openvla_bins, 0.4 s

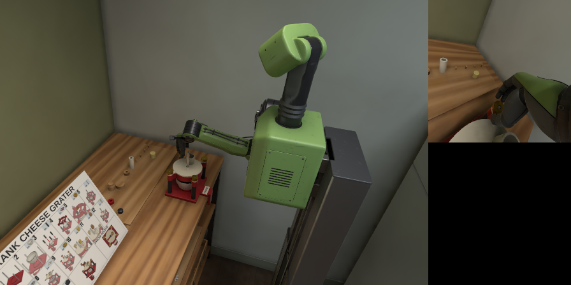R -154 46 1434, -12 81 58, -26 -59 76, 35, tips 15 22 124, 24 73 125, 6 72 125, -10 40 66. Base. Camera 1849, 9 -83 -56

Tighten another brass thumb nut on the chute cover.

127 128 127 143 106 82 98 128 127 128 128 128 128 128 128 128 128 128 128 128 128 128
